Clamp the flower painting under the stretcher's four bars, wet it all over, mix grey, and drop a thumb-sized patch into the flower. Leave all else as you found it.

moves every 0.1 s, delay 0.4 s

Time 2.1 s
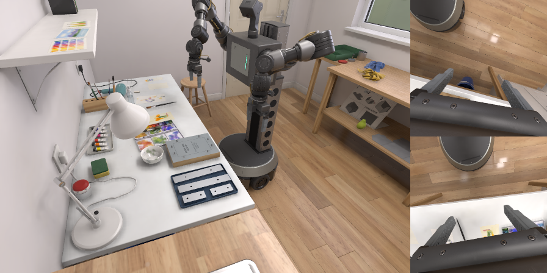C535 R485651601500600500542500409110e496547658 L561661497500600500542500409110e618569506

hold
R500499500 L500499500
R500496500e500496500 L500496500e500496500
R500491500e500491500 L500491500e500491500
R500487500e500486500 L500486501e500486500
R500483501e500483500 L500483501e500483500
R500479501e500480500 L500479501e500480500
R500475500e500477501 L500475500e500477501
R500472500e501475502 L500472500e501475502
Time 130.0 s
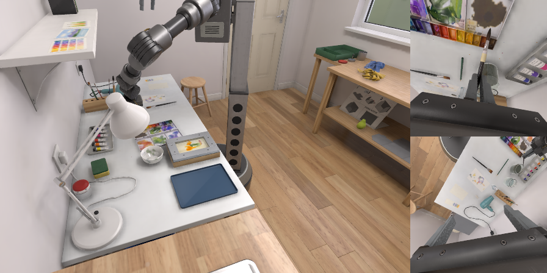C535 R414555651484599496467490406110e462460701 L399670544479587544410500456008e444565480

L536502530
L536502530
L534504529
L530506525
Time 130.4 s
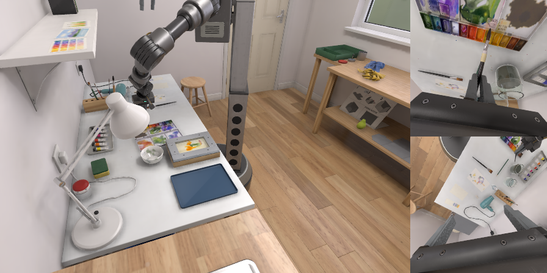C535 R415555651484599495467490406110e462460701 L413671556478587544410500456008e446569480

L520510516
L509513507
L501510503
L499504503
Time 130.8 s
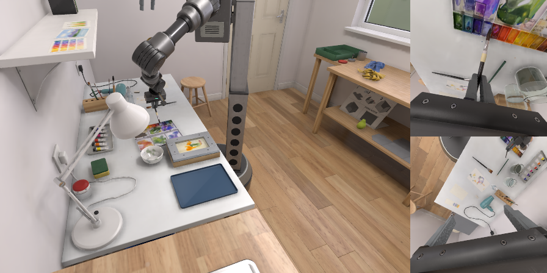C535 R414555651484599495467490406110e462460701 L426672567479587544410500456008e446574483

L500500498
L502498493
L499492493
L491486494
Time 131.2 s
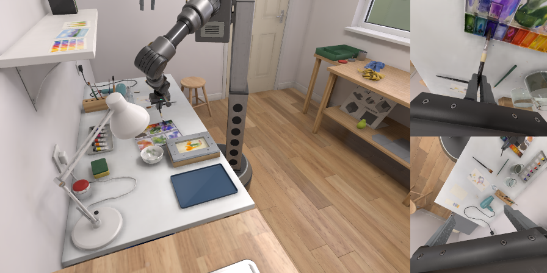C535 R414555651484599496467490406110e462460701 L430676570479587544410500456008e446580486

L478487487e494482494
L469494476
L464499469
L463500467
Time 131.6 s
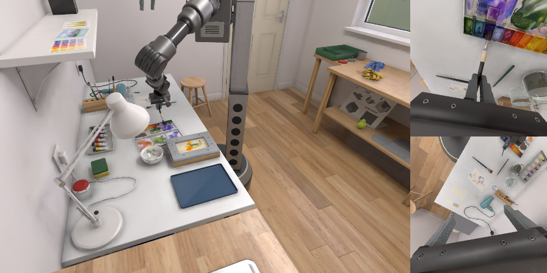C535 R415555651484599495467490406110e462460701 L430674568478587544410500456008e447579484

L463500467
L464500469
L465501469
L469503473
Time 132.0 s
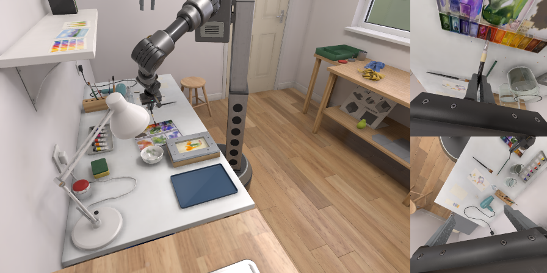C535 R414555651484599495467490406110e462460701 L416672557479587544410500456008e446571481

L479509483e493500505
L491513492
L498511493
L500504490
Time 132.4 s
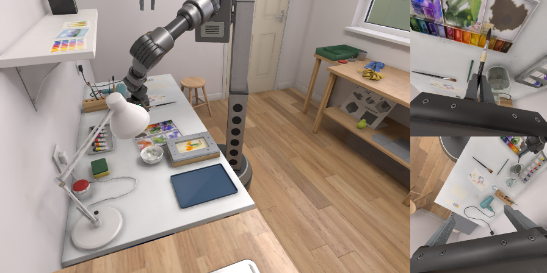C535 R415555651484599495467490406110e462460701 L404672547479587544410500456008e445568480

L504500492
L509500498
L506500506
L499500508
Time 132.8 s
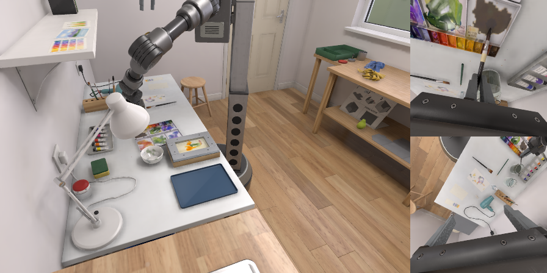C535 R414555651485599495467490406110e462460701 L399676542479587544410500456008e444569482

L493499504
L492500496
L499500493
L507500494
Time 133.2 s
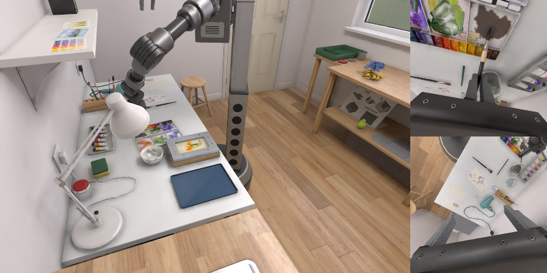C535 R415555651484599496467490406110e462460701 L402676542479587544410500456008e445569480

L509500502
L503499508
L495495509
L488490504
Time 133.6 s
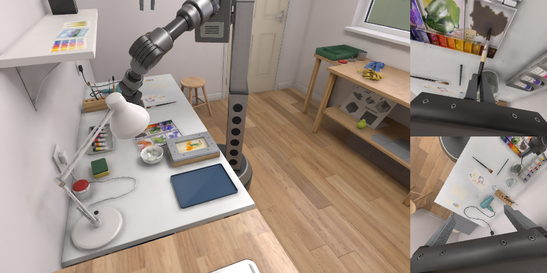C535 R414555651485599495467490406110e462460701 L400677541479587544410500456008e444569481

L487485499
L489483496
L494488496
L498494498
